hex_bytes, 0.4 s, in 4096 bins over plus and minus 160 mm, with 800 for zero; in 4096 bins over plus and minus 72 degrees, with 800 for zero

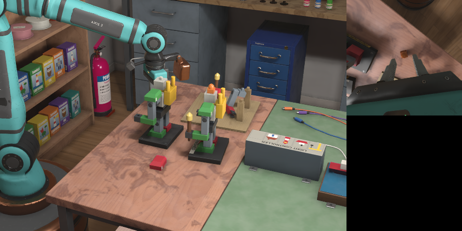R -64 881 1756, 0 100 -1, -40 1 92, 44. Camera 937, 0 48 88, 100 0 0

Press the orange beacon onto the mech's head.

8007F082480080080098B
